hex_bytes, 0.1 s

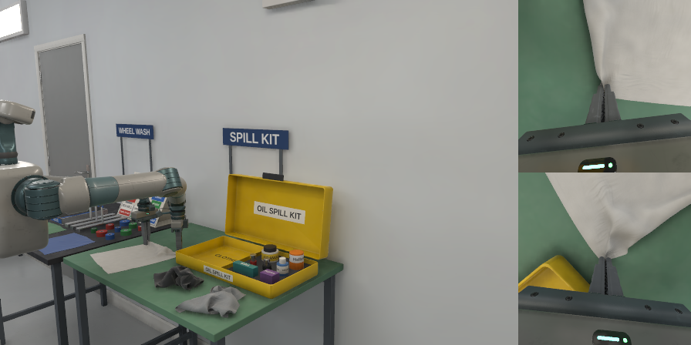R -380 683 1910, 0 100 0, -5 0 100, 2. L -573 681 2067, 0 100 0, -67 0 -74, 3. Base. Camera 697, 0 16 99, 100 1 0

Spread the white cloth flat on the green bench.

800800800800800800E1C800800800800800800E27800800800
